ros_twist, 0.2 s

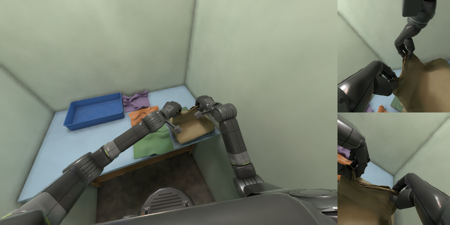R 514 -250 183, 38 4 -92, 92 9 39, 2, tips 14 42 123, 18 58 126, 4 59 126, -13 52 122, -27 53 109. L 486 -121 183, 37 -32 -87, -67 56 -49, 0, tips 17 -45 122, 20 -61 126, 4 -58 125, -12 -53 121, -28 -54 109. Base. Head -8 48. Camera 70 -12 671, 66 -9 -75, -14 -99 0

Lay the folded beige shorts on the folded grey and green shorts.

right_twist: {linear: {x: 0.064, y: 0.013, z: -0.071}, angular: {x: -0.01, y: 0.14, z: 0.00}}
right_gripper: {position: 0.000}
right_thumb: {thumb_x: 0.000, thumb_y: 0.000, thumb_z: 0.000}
right_index: {index_x: 0.000, index_y: 0.000, index_z: 0.000}
right_middle: {middle_x: 0.000, middle_y: 0.000, middle_z: 0.000}
right_ring: {ring_x: 0.000, ring_y: 0.000, ring_z: 0.000}
right_little: {little_x: 0.000, little_y: 0.000, little_z: 0.000}
left_twist: {linear: {x: 0.065, y: 0.013, z: -0.073}, angular: {x: 0.09, y: 0.10, z: 0.00}}
left_gripper: {position: 0.000}
left_thumb: {thumb_x: 0.000, thumb_y: 0.000, thumb_z: 0.000}
left_index: {index_x: 0.000, index_y: 0.000, index_z: 0.000}
left_middle: {middle_x: 0.000, middle_y: 0.000, middle_z: 0.000}
left_ring: {ring_x: 0.000, ring_y: 0.000, ring_z: 0.000}
left_little: {little_x: 0.000, little_y: 0.000, little_z: 0.000}
cmd_vel: {linear: {x: 0.000, y: 0.000}, angular: {z: 0.00}}
head: {pan: 0.00, tilt: 0.00}
